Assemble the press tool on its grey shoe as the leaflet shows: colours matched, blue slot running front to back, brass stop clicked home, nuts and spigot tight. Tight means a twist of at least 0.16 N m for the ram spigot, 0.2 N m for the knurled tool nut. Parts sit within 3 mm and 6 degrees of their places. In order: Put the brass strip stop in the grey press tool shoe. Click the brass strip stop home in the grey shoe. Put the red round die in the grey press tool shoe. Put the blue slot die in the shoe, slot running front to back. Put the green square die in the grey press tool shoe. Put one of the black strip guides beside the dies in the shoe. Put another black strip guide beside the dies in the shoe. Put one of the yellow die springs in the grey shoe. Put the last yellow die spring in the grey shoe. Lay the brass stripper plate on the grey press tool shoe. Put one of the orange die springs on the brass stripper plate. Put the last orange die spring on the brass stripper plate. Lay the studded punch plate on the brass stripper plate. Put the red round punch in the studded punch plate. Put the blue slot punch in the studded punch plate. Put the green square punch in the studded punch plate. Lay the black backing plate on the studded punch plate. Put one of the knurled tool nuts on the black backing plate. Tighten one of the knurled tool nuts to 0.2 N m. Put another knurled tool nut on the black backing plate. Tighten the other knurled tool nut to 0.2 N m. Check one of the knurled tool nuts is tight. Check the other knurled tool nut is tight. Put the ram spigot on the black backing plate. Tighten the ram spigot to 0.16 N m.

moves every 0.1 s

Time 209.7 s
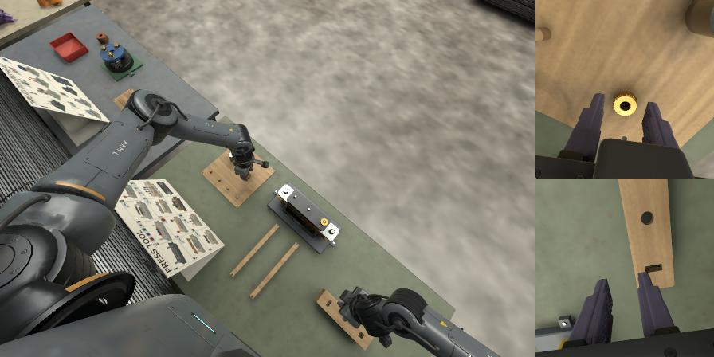C569 R562705223500600500431500428029e613591188 L475728346500600500538500593043e433599327

L500512500
hold
hold
L499500501500500500460
L500500500500500500460
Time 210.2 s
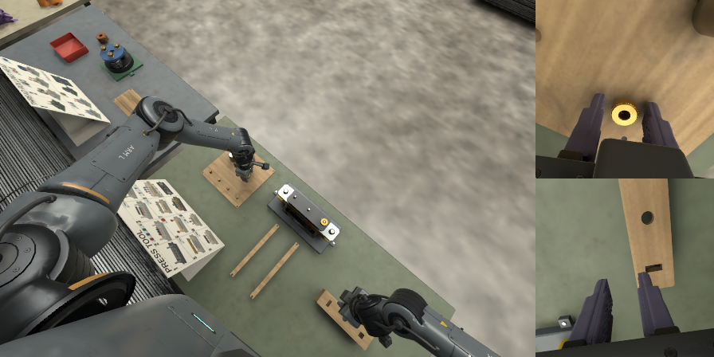C569 R562705223500600500431500428029e613591188 L475731347500600500538500593043e435602326

L500500500500500500460
hold
L500500500500500500470
hold
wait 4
L503490497500496500500
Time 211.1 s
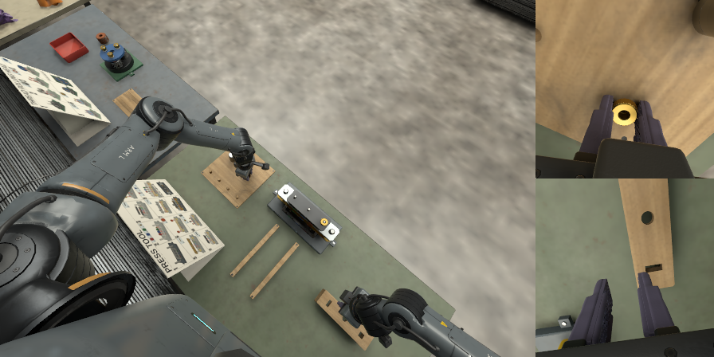C569 R562705223500600500431500428029e613591188 L475731346500600500537500593026e435602326

L507481493500491500500
L515483486500486500500
L522490477500483500500
L524490470500482500500
L522485471500482500500
